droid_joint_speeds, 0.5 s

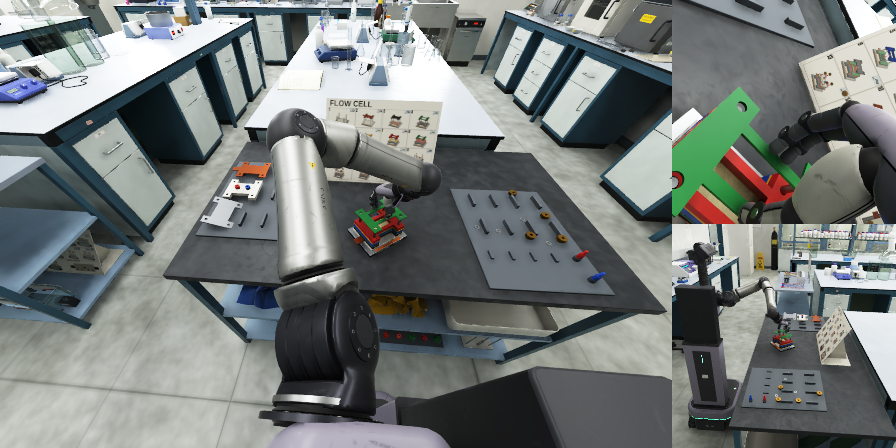R joints 143 57 -115 108 105 -79 -123, -42 -570 111, 0 0 -100, 56 -83 0, 41, tips 12 11 105, 20 63 105, 6 65 105, -8 36 48. Torso joints 713. Base. Head -86 49. Camera 55 -81 603, 5 -66 -75, -100 -7 0

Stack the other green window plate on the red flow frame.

[0.00, 0.01, 0.02, 0.00, 0.01, 0.01, -0.02, 0.67, 0.000, 0.000, 0.000, 0.000, 0.000, 0.000, 0.000, 0.000, 0.000, 0.000, 0.000, 0.000, 0.000, 0.000, 0.000, 0.000, 0.00, 0.00]
